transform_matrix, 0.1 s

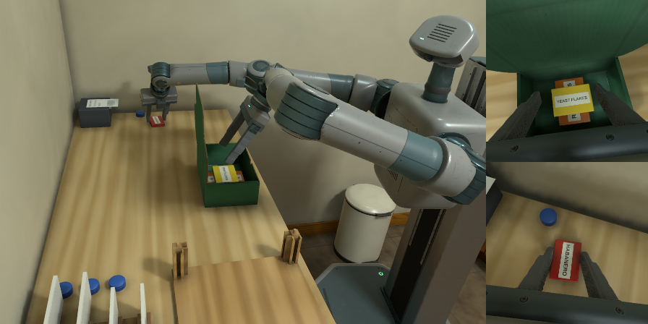R 873 -486 23, 17 -50 -85, -95 -32 0, 52. L 608 -56 122, 51 6 -86, 12 -99 0, 100. Base. Camera 662 1002 711, -8 -86 -51, -100 6 7
right matrix: 0.277 -0.946 0.168 0.873 -0.802 -0.324 -0.502 -0.486 0.530 0.004 -0.848 0.023; gripper: 0.052
left matrix: 0.851 0.120 0.512 0.608 0.101 -0.993 0.065 -0.056 0.516 -0.004 -0.857 0.122; gripper: 0.100
base: 0.000 0.000 0.000

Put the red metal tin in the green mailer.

right matrix: 0.277 -0.946 0.168 0.873 -0.803 -0.324 -0.500 -0.485 0.528 0.004 -0.849 0.020; gripper: 0.050
left matrix: 0.906 0.052 0.420 0.605 0.040 -0.998 0.037 -0.019 0.421 -0.017 -0.907 0.173; gripper: 0.094
